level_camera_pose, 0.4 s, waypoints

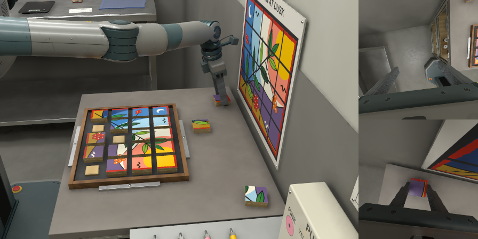R 151 653 1162, 24 97 4, 18 0 -98, 53. L -192 362 1500, 0 100 0, 10 0 -99, 128. Base. Camera 673, 0 54 84, 100 0 0
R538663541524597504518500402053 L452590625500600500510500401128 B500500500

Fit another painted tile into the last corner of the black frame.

R535655538524597503514500401047 L452591625
